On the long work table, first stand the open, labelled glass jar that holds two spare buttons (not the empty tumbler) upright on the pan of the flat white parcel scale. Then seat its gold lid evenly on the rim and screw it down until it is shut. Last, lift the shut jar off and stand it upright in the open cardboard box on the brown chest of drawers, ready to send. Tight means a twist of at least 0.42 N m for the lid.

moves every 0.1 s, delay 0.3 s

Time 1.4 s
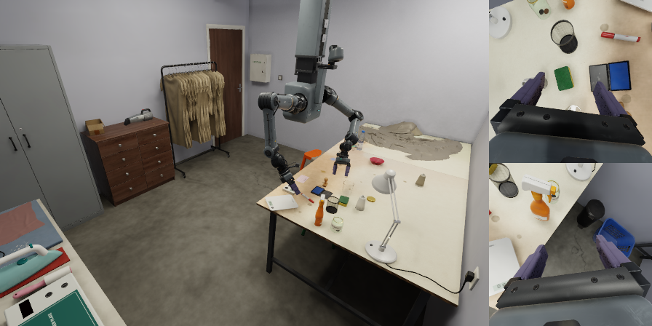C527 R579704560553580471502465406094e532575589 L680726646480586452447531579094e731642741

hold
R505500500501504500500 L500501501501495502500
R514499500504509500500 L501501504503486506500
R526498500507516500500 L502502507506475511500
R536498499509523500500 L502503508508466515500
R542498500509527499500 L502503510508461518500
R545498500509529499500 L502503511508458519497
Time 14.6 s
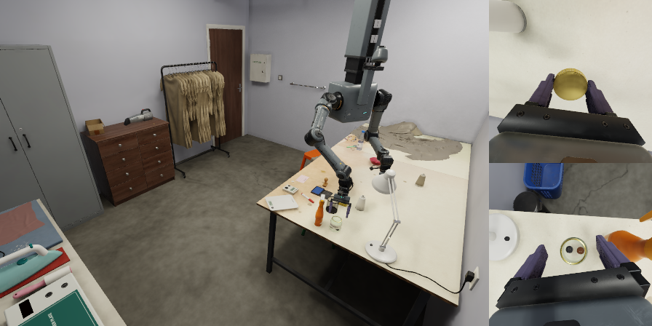C527 R649747556478586454410500544093e609636612 L758746634502598482568512572060e768679733

R500524500
R500523500
R500519500
R500516500
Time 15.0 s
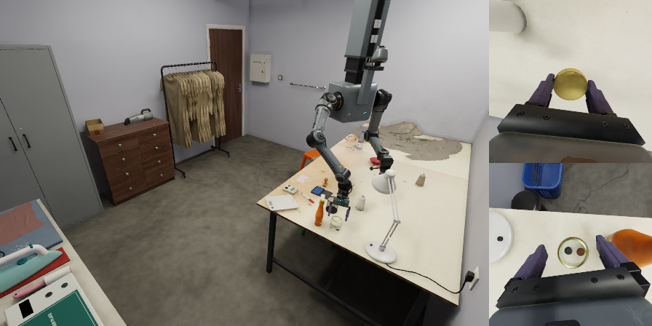C527 R648754556477585453410500544093e613640612 L758746634502598482568511572060e768679732

R500512500
R499508500
R500505500
hold
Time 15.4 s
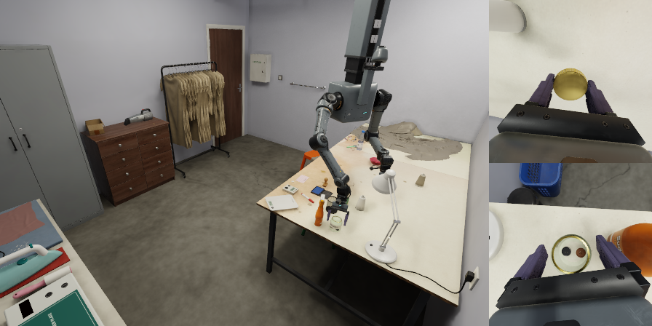C527 R648763556477585453410500544093e619645613 L758746634502598482568511572060e768679732

hold
R499499500500500500460
R499499500500500500460
R500500500500500500460
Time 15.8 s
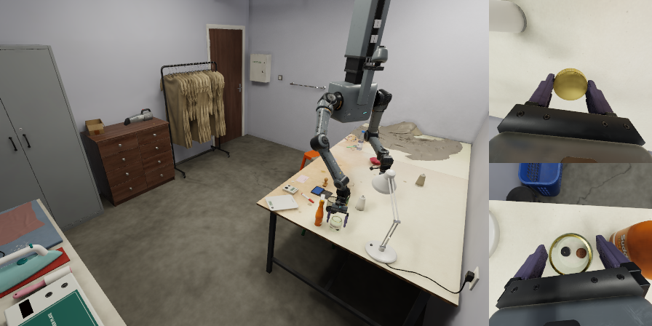C527 R648766556477585453410500544093e621646614 L758746634502598482568512572060e768679732

hold
hold
R500500500500500500460
R500500500500500500490
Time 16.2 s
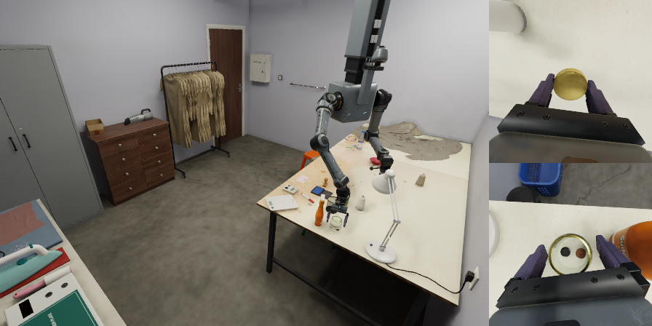C527 R648766556477585453410500544093e620646614 L758746634502598482568512572060e768679733

R500500500500500500490
R500500500500500500490
R500500500500500500490
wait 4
R500489500 L500489500
R500477501 L501476500500499500500
R501466503501499500500e479478494 L502464498499493501500
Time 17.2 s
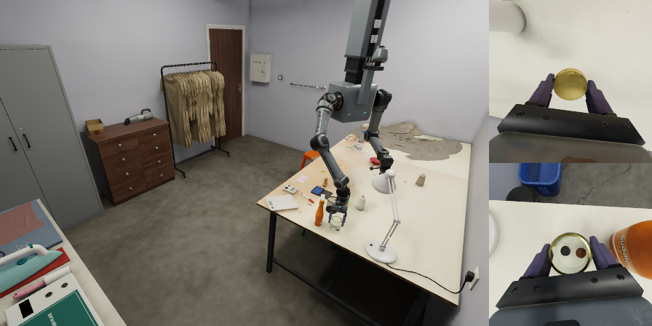C527 R648766556477585453410500544071e620646614 L758746634502598482568512572060e768679732

R503458508502497500500 L506458495497485503500
R506456516503493500500 L512469491493472506500
R509459525504489500500 L517485487490460509500
R512464533504487500500 L521496486488455511500
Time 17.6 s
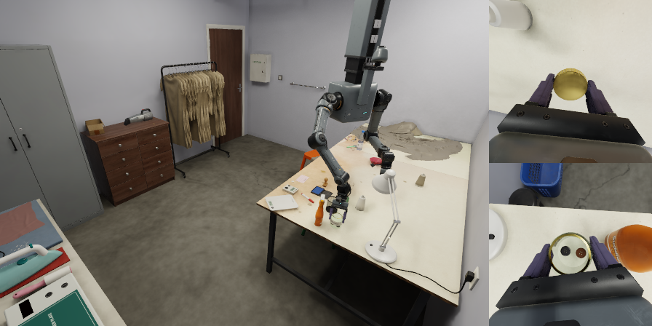C527 R649757557477586453410500543071e614641612 L758736633503598481564513575060e767679734

R514468537505485500500 L521501486487455513500
R514471540505483500500 L519503488489459513500
R515472540504482499500 L516504490490465512500e460497496
R519475540504481499500 L513503491492474510500e465495494
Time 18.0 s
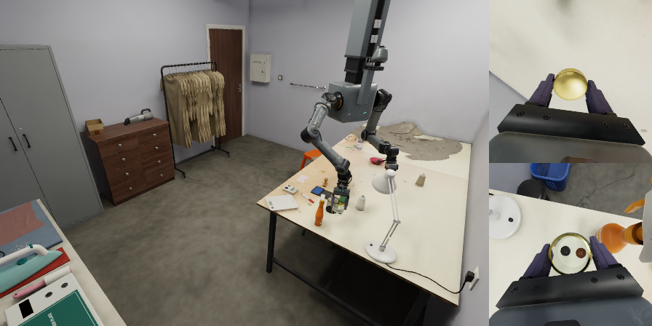C527 R652738567484588455404498529071e602630613 L766727628503595469514530594060e762679736

R525477539504479499500 L510502494494481508500e471495493
R533482536503477499500 L506501497497490504500e483497496
R540487531502476498500 L501501499499497501500
R547493525501476498500e515503488
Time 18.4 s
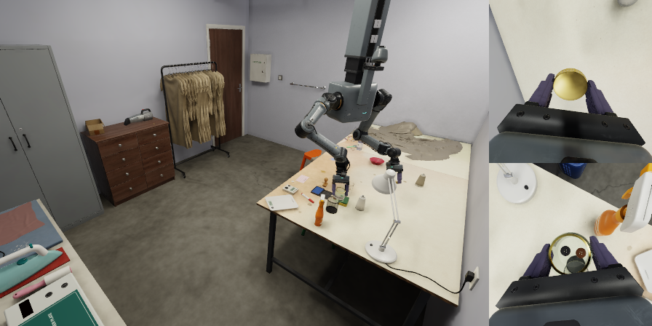C527 R659726585497591458400498502071e593623616 L773729624505590457459541581060e744678734

R550498519500476498500e522506485
R552500515499477497500e524508486
R551501515498477497500
R551501515497477497500
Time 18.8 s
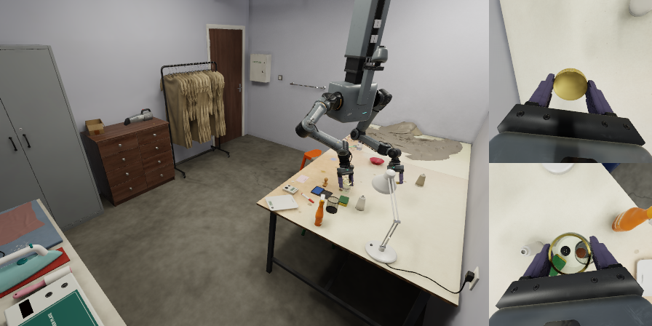C527 R675720600513592463406500466071e596623614 L774729623506589455450542576060e739677732

R550501515497478496500
R545501513496480496500
R538501510496483497500
R530501508497487497500
